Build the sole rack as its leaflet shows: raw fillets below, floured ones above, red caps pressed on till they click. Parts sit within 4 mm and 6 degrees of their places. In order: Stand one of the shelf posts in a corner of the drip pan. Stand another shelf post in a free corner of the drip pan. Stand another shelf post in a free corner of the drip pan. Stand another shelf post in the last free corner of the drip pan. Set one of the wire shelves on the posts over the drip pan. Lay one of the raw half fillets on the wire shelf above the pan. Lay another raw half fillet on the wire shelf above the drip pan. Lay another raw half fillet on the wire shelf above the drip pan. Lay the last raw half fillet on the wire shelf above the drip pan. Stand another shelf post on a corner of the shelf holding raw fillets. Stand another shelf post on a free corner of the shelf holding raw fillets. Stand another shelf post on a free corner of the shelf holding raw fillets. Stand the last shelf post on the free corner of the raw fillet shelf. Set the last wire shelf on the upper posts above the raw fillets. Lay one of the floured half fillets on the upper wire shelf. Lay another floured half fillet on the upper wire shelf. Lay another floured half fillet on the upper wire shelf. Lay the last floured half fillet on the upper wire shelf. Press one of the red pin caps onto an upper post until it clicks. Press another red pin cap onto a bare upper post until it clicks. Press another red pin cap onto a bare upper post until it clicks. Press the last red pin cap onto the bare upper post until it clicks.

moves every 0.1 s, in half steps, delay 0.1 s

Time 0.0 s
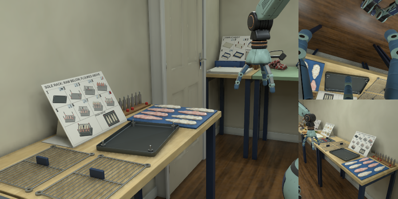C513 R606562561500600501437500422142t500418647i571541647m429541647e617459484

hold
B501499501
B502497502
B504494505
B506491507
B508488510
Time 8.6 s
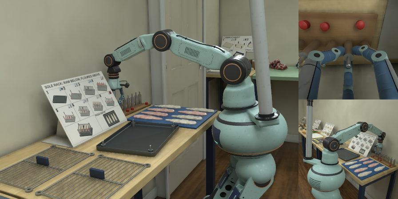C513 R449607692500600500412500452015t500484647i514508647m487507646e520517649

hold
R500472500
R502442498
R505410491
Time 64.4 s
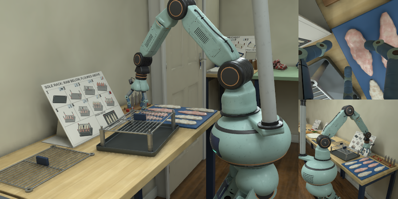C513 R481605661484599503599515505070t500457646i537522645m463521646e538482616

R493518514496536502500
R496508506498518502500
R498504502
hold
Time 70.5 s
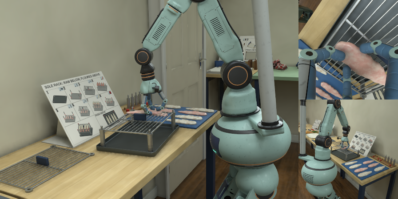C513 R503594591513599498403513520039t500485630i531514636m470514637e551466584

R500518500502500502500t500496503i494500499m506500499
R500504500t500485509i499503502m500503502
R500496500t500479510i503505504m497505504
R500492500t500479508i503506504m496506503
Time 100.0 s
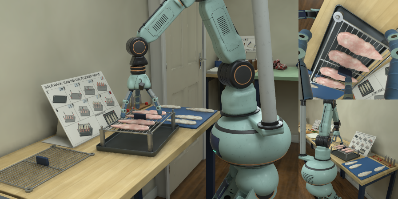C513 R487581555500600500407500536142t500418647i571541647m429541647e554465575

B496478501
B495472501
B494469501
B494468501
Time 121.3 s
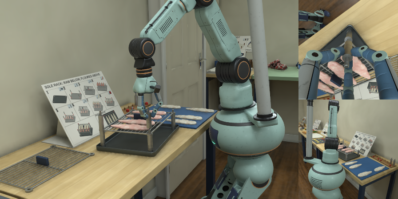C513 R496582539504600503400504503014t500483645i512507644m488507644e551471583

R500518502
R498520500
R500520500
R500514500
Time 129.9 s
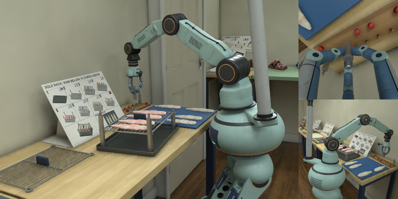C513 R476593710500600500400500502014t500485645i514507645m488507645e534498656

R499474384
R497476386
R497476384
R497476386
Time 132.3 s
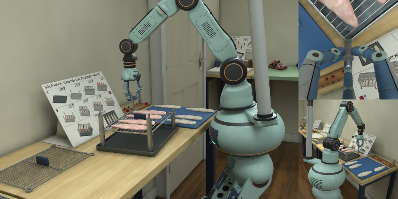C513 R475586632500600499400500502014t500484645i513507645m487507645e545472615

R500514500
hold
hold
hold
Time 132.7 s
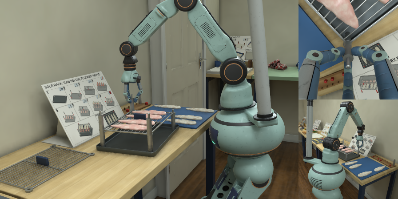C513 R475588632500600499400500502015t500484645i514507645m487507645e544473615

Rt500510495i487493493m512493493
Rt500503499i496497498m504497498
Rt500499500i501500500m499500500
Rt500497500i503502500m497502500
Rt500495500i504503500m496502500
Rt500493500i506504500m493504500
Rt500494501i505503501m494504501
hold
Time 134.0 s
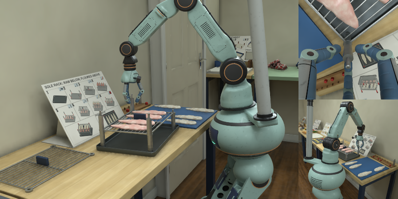C513 R475588632500600499400500502033t500475646i521512646m479512646e544473615

R500446500
R500432508
R503434546500494500500
R505448590500488500500
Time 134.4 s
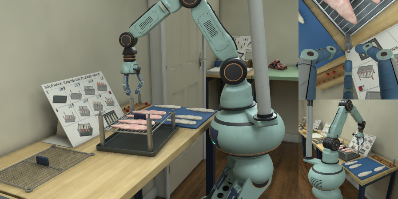C513 R475576634499600499400499502033t500475646i521512646m479512646e549470614

R507474618500484498500
R505498626500482498500
R505514626502482500500
R507522626502484502500
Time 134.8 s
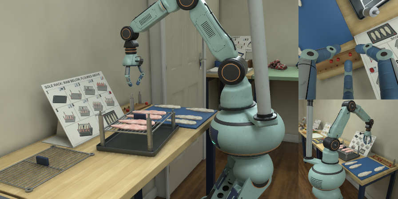C513 R476571659500600498401500489033t500475646i521512646m479512646e548471622

R507528626502484500500
R505530626502484500500
R505532626502482500500
R505532624502482502500
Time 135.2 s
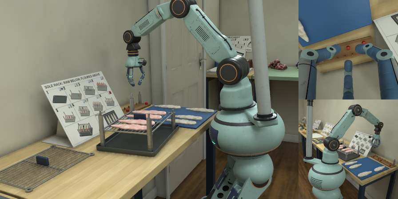C513 R478577686500600498403500477033t500475646i521512646m479512646e542479636

R505534624502484502500
R505534624502484502500
R507536624502484500500
R505538624502484500500
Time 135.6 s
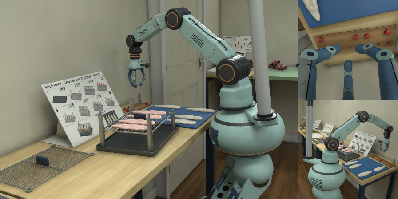C513 R480584714500600498406499465033t500475646i521512646m479512646e538492652

R505536620502484502500
R505534614504484502500
R503526588504488500500
R501520558502492500500
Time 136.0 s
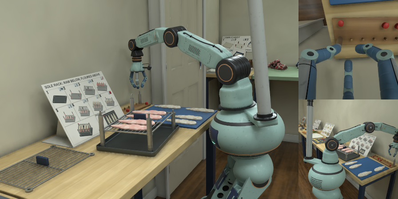C513 R481591738500600499411500454033t500475646i521512646m479512646e536514670

R500510528
hold
hold
hold
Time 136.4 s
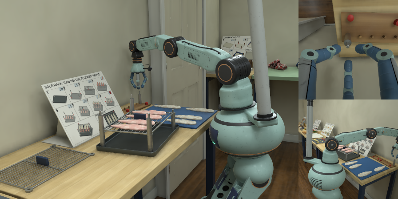C513 R481593744500600499412500452033t500475646i521512646m479512646e536528676

hold
hold
R502518500
R504538500
R504550500
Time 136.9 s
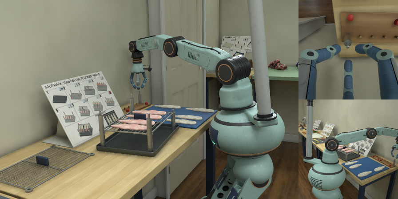C513 R481594744500600500412500452033t500475646i521512646m479512646e536527676

R500554500t500501500
R498548500t500504499i494497498m505497498
R500536500t500503500i498499500m502499500
R500520500t500505498i493496497m507496497
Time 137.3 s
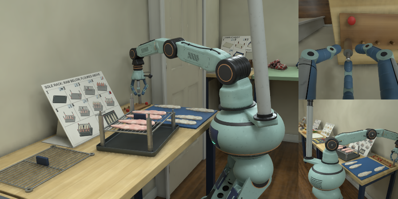C513 R482605744500600499412500452031t500476646i521512646m480512646e535530676

Rt500500501i501501501m499500501
R500500500t500504499i494497498m505497498
Rt500502501i499500502m500500502
Rt500503500i499500501
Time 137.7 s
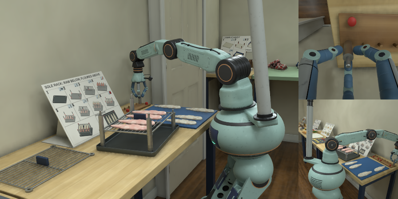C513 R482608744500600500412500452024t500479646i517510645m483510645e535530676

Rt500504499i495497498m505497499
Rt500510496i487492493m513493494
Rt500506498i492495496m508495496
Rt500506498i493496497
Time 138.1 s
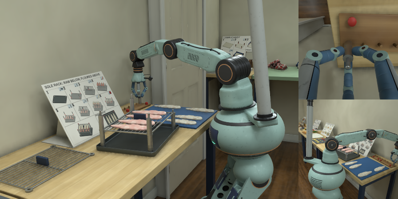C513 R482608744500600500412500452016t500483645i513508645m486508645e535530676

Rt500507497i491495496m508495496
Rt500509495i489493494m510494494
Rm511494494
R500494500t500510496
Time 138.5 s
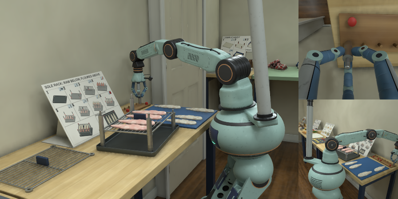C513 R482608744500600500412500452015t500484645i513508645m487507645e535530676

R500472500t500510496i489492494m511493494
R502450496i488492493m512493493
R508452469t500510495
R519470441t500511495
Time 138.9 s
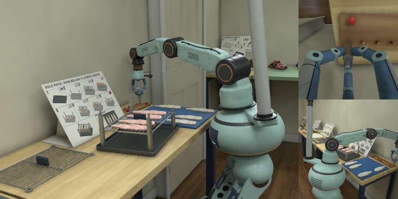C513 R482602743500600500412500452015t500484645i513508645m487508645e535527675

R526474422t500512494i486491492m513492492
R531476406t500513493i485490490m515491491
R536476392
R539476382
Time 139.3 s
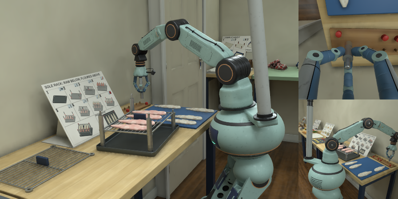C513 R487596728500600500412500452014t500484645i513508645m487507645e538502664

R539478382
R537480382
R537480384
R537480382
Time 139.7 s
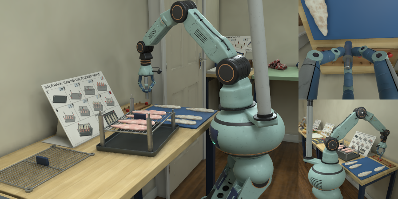C513 R495591702499600501412500452014t500484645i513508645m487507645e545482646

R537480382
R537480384
R537482384
R537482384
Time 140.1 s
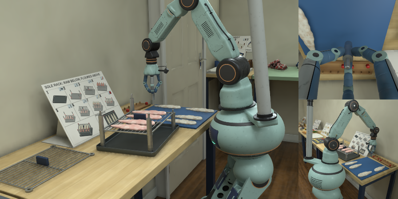C513 R503587677499600501412500452014t500484645i513508645m487507645e554469630

R537480382
R537480384
R537482384
R537482382
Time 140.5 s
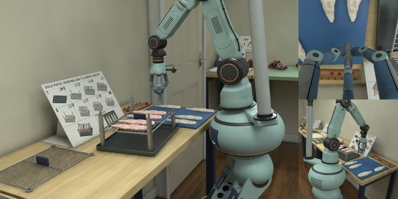C513 R511582651499600501412500452014t500484645i513508645m487507645e567462615

R535482384
R536482388
R532482396
R523486421
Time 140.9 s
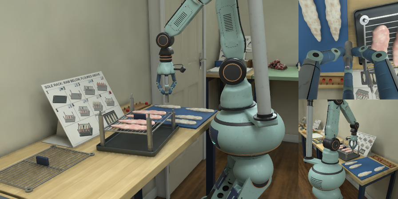C513 R519578626499600501412500452014t500484645i513508645m487507645e583458606

R515492447t500513493i486489491m515490491
R506496474
hold
hold
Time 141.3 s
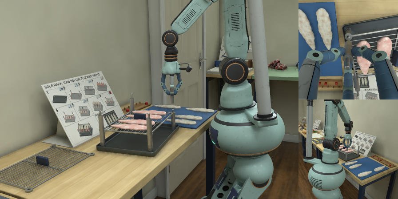C513 R524576613499600500412500452014t500484645i513507645m487507645e591457605

hold
hold
hold
R500520496502500498500
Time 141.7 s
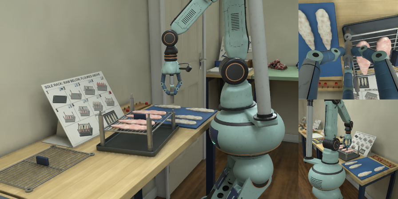C513 R523576613500600499412499452014t500484645i513507645m487507645e590457605

R502536492506500498500
R502534494506500498500
R502522498
R502516500
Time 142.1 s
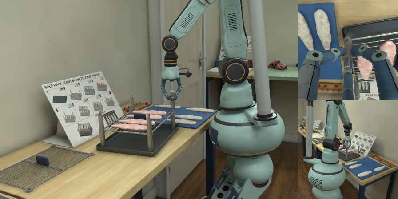C513 R524583612501600502412502452014t500484645i513507645m487507645e585458606

R500516500
R500520500
R500520500
R500512500
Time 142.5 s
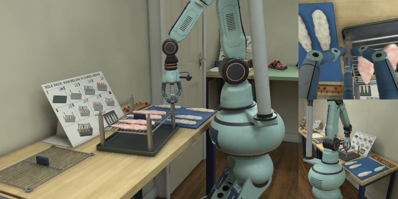C513 R524587612501600502412502452014t500484645i513507645m487507645e582458606

hold
hold
hold
Rt500507496i493495496m507495496
Rt500501500i499500500m501500500
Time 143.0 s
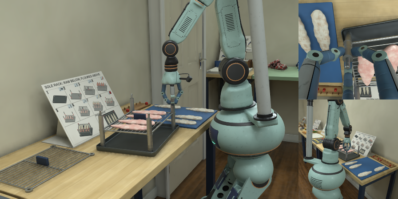C513 R524588612501600502412502452014t500484645i513507645m487507645e580458606

Rt500498500i502501500m498501500
Rt500496500i503502500m497502500
R500502500t500494500i506503500m494503500
Rt500493501i506504501m494504501
Rt500496501i505503501
Rm497502501
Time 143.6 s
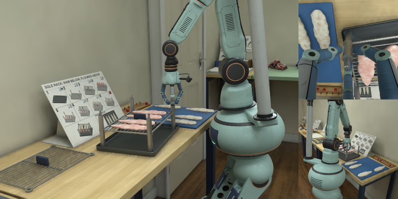C513 R524588612501600502412502452027t500477646i518511645m482510645e580458606

Ri502501501
hold
R500490500
R500476500498500500500
R500456500t500499500
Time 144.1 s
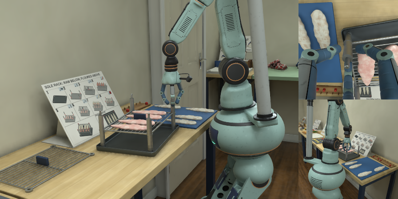C513 R524587612501600502412502452033t500476646i521513647m479512646e581458606

R500438500496500502500
R500436500
R500452502498500500500
R500472500
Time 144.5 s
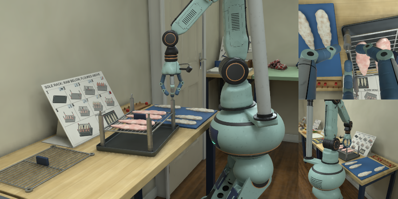C513 R524575612500600500412500452034t500475647i521513647m479512646e592457605

hold
R500498500
hold
hold
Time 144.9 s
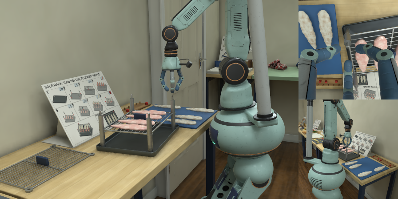C513 R524571612500600500412500452034t500475647i521513647m479512646e595457605

Rt500498501i503501501m497502501
Rt500484505i514508504m485509505
Rt500465505i532518504m468519505
Rt500454501i542525500m460523501
Rt500461496i537521496m463521496
Rt500476495
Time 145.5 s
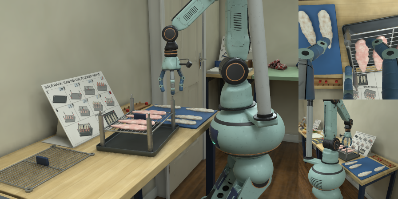C513 R524571612500600500412500452096t500443652i548528652m452528652e595457605

Rt500487496
Rt500494498
hold
Rt500500499
